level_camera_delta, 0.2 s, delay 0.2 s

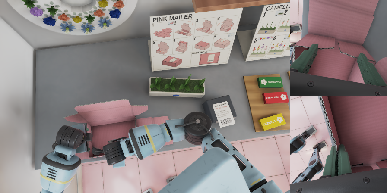R -108 952 -1, -1 100 0, -14 0 99, 3. L -261 926 58, 0 100 2, -16 -2 99, 78. Base. Camera 1015, 0 96 27, 100 0 0

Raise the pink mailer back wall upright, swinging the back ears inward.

R500511503500502499523 L500514492498500499493 B500500500
